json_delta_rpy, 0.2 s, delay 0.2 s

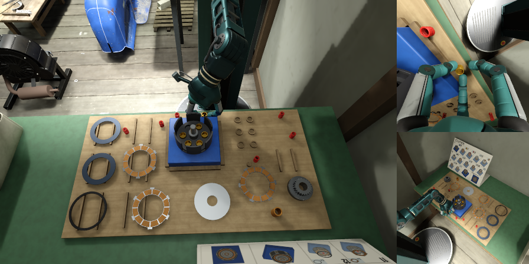R 335 8 852, -4 -1 -100, -71 71 2, 26, tips 0 -21 152, 19 11 152, -18 11 152. Base. Camera 715 92 1450, -45 -12 -89, -24 97 -1

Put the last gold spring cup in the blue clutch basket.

{"arm": {"grip": 0.13, "thumb": {"thumb_x": 0.0, "thumb_y": 1.2, "thumb_z": -0.3}, "middle": {"middle_x": -2.1, "middle_y": 0.8, "middle_z": 0.0}}}
